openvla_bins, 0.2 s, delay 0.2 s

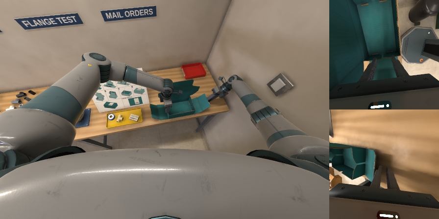R 350 -66 931, -49 48 73, 85 8 52, 17. L 14 -12 850, 1 46 89, 19 87 -45, 54. Base. Head 1 63. Camera 831, 0 -46 -89

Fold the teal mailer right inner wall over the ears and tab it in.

115 124 114 128 128 128 35 128 128 128 128 128 128 107 128 128 128 128 128
